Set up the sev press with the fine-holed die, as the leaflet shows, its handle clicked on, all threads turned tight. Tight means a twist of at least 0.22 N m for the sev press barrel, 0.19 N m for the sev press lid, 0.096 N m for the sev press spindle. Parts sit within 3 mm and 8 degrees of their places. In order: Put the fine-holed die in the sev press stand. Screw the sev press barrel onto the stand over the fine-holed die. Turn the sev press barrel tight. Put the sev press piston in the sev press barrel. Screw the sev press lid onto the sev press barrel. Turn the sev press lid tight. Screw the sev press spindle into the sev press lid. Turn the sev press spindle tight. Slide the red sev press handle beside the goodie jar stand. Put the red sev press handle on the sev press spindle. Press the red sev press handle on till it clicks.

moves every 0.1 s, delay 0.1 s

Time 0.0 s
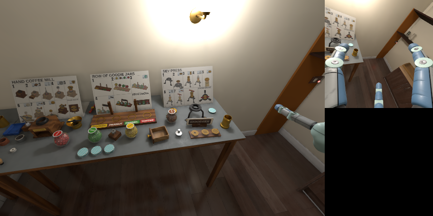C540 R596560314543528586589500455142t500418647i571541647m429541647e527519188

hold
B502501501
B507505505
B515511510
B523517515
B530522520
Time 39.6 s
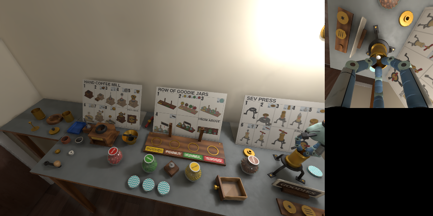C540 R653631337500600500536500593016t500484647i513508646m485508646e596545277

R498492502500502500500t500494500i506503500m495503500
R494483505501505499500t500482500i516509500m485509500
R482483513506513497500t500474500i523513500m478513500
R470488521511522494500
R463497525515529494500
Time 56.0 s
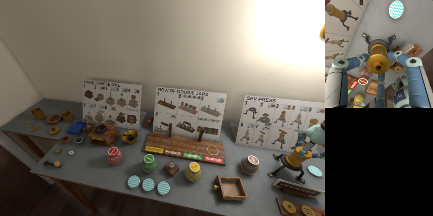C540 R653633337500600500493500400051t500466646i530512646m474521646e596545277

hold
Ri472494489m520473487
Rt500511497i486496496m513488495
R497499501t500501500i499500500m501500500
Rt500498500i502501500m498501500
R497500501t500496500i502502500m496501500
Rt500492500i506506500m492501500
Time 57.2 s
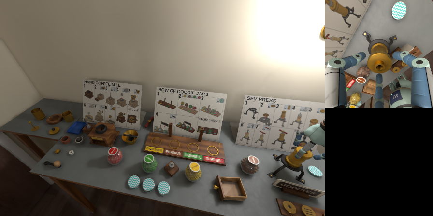C540 R652633337500600500495500400071t500457646i539522646m463522646e595545277

R500482500500499500500m499499500
R493471500501492499500t500511500i490495500m509494500
R479463500504482496500i490494500
R464466499507473492500t500511500i489494500m510494500
R451476499510468489500t500502500i496498500m503498500
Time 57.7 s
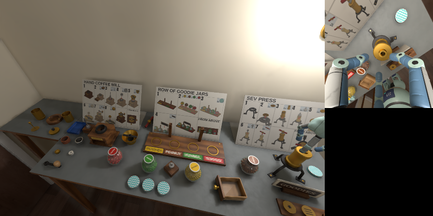C540 R646620337504600505514504401053t500467646i530517647m470517646e590538273

R446489502512466486500t500509498i488493496m511493497
R448497507513464483500t500502500i497498499m502499500
R451502511512462481500t500510497i488493495m511493496
R453505512510462481500t500498501i503502502m498501502
R453507512508462481500t500505499i494497499m507496498
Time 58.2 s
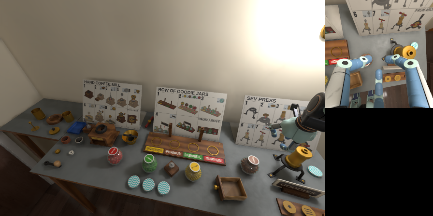C540 R619616341522591535575508434031t500475645i519511644m480511644e567519255

R450509511505461481500t500496502i506503503m495503502
R449510510501462482500
R449510509497462483500
R449511507495462484500
R447512506494462484500
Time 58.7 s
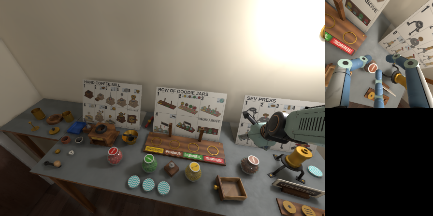C540 R592621346519582554597477501039t500472646i524514646m476514646e558515249

R446513504494462484500
R447513501495463484500
R446514499493462485500
R445514497490463487500
R447515495487464489500
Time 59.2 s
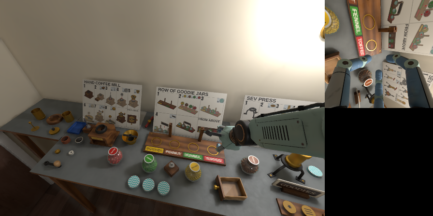C540 R562628347506585553561455566040t500472647i525514647m475514646e554515250

R448516493484463489500
R448516491482463490500
R450517489481465492500
R450519487480465493500
R451521487481466494500
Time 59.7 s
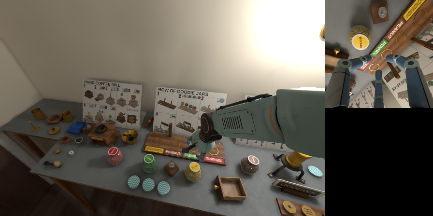C540 R534637340497597525494475597040t500472647i525514647m475514646e548519259

R453522490484468495500
R456522496487472496500
R465520500492479498500
R477518500496486500500
R487513500498492500500
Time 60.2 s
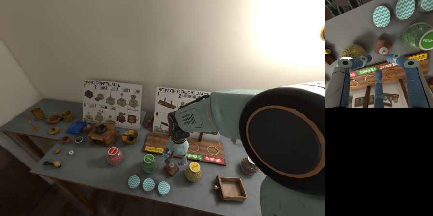C540 R512648336500600501445499584040t500472647i525514647m475514646e537528274

hold
R499501500500499501500
hold
hold
R499504500
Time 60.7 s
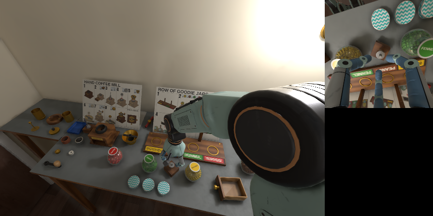C540 R509651336500600500441500581040t500472647i525514647m475514646e534531277

R497509500501499500500
R497515500
R497518500
R498519500
R500516500t500505500i496498500m503498500
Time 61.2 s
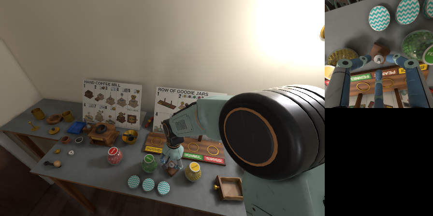C540 R508658336500600500440499580040t500472647i525514647m475514646e533533280

R501513500
R500509500t500505500i496498500m503498500
Rt500505500i496498500m504498500
R500501500t500505500i496498500
Rt500505500i496498500m504498500
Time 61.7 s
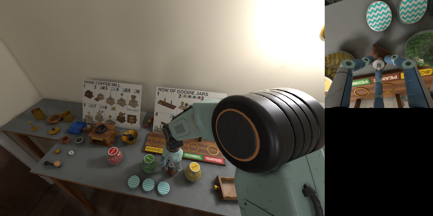C540 R508663336500600500440499580029t500479647i520511647m479512646e532536283

Rt500505500i496498500m504498500
Rt500501500i499499500m500501500
Rt500508496i489494494m509495495
R500499500t500516492i480488488m519489489
R500489500t500521488i474485482m526485484
R501475500500499500500
